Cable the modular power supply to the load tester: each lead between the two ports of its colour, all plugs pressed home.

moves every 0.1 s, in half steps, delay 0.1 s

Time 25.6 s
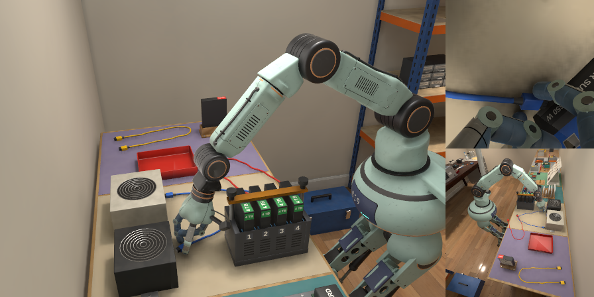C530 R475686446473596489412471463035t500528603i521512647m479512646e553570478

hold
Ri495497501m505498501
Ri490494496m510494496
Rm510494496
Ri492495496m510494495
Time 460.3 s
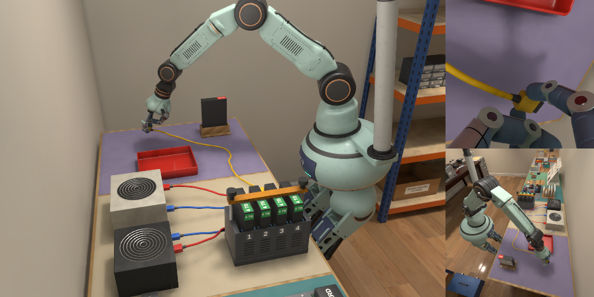C530 R434665584462593502408462504025t500528603i517507645m486506643e528553571

R566462459501454496500
R557472454501452496500
R552480450501450496500
R552486445501450496500
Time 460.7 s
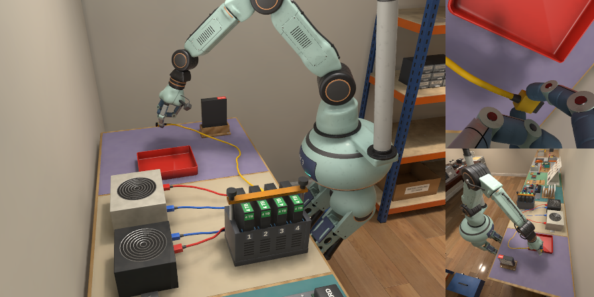C530 R448657574464593490411463472025t500529602i517507645m486506643e538544569

R546490442500450494500
R540496435500450494500
R534504427501452496500
R531510418503452497500
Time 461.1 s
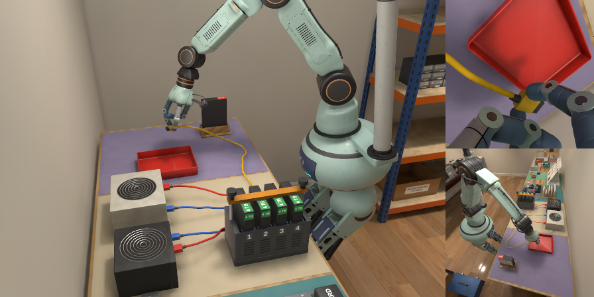C530 R458655560473594479427466441025t500528603i517507645m486506643e542542566

R524518413503454497500
R515526410503454497500
R508532410503456497500
R505536413502458494500
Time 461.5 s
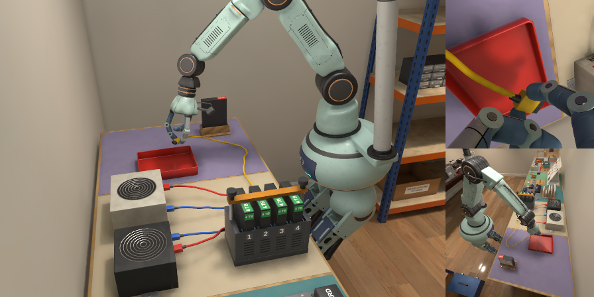C530 R463660541484595474452469418025t500529602i517507645m486506643e538544559

R501544420501464492500
R495552431499474489500
R493554449499484491500
R492550468500490494500
